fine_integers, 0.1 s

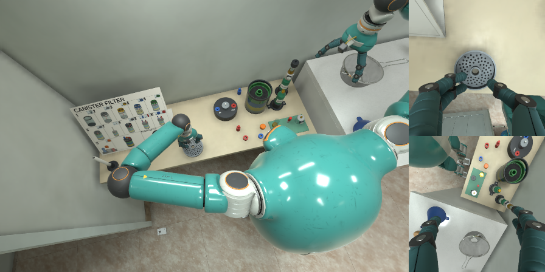R 306 -256 416, 0 1 -100, 96 29 0, 126, tips 0 -75 146, 12 74 147, -12 74 147. L 346 319 78, 0 -3 -100, -10 -99 3, 36, tips 0 27 146, 12 -26 147, -12 -26 147. Base. Camera -12 295 988, 38 -5 -93, -32 -94 -8
30573,-25644,41644,-18664,-25217,-117,12610,0,-7490,14558,1152,7363,14674,-1151,7363,14674,34625,31932,7780,31062,-1605,-13,3551,0,2683,14560,1152,-2587,14664,-1151,-2569,14679,0,0,0

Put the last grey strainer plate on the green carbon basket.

30566,-25633,41653,-18663,-25220,-117,12610,0,-7487,14559,1152,7360,14675,-1151,7360,14675,34637,31906,7395,31063,-1609,-13,3570,0,2689,14551,1152,-2597,14658,-1152,-2579,14673,-5,3,0
